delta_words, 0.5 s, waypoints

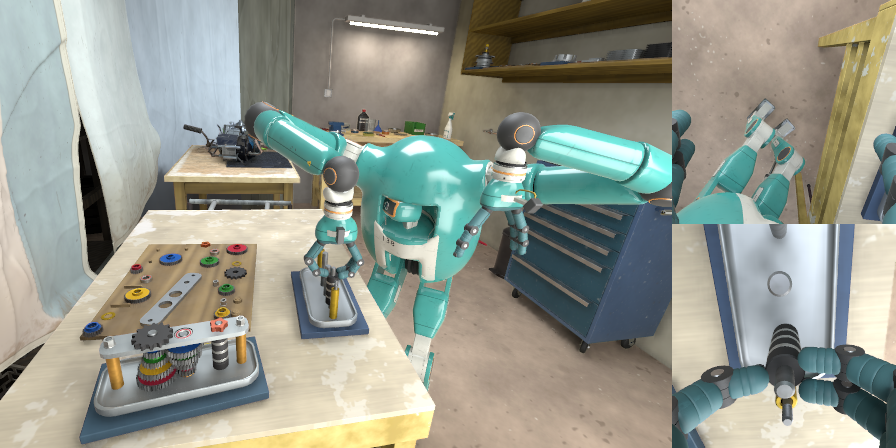R 20 392 692, -1 100 0, 98 0 20, 18, tips 0 -18 130, 12 17 131, -12 17 131. L 342 286 664, 0 100 0, -96 0 -29, 126, tips 0 75 145, 12 -74 147, -12 -74 147. Base. Camera 503, 3 36 93, 100 -7 0

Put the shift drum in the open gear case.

R left 1 down 9 tipleft 1 close 14t500512492i500488493m500490494 L right 0 B500500500
